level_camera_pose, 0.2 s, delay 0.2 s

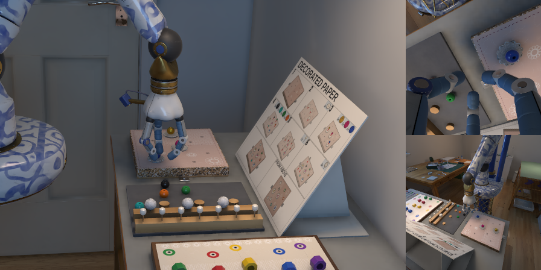R -63 618 1426, 0 100 0, 70 0 71, 28, tips 0 -22 146, 19 11 147, -19 11 147. Base. Camera 1474, 2 37 93, 100 -5 0
R484654606500600500570500571028t500500500i500500500m500500500 B500500500

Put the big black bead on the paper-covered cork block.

R487660596500600500570500571028m501500500
